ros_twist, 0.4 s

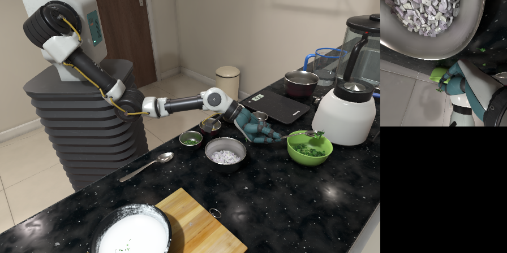R 698 -316 77, 84 -53 15, 27 16 -95, 0, tips 16 41 124, 17 52 125, 6 45 63, -10 43 56, -22 41 51. Camera 504 -908 544, -9 81 -58, 100 7 -5

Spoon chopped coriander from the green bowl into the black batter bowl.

twist: {linear: {x: -0.008, y: -0.023, z: 0.043}, angular: {x: -0.17, y: -0.10, z: 0.25}}
gripper: {position: 0.000}
thumb: {thumb_x: 0.000, thumb_y: 0.000, thumb_z: 0.000}
index: {index_x: 0.000, index_y: 0.000, index_z: 0.000}
middle: {middle_x: 0.000, middle_y: 0.000, middle_z: 0.000}
ring: {ring_x: 0.000, ring_y: 0.000, ring_z: 0.000}
little: {little_x: 0.000, little_y: 0.000, little_z: 0.000}
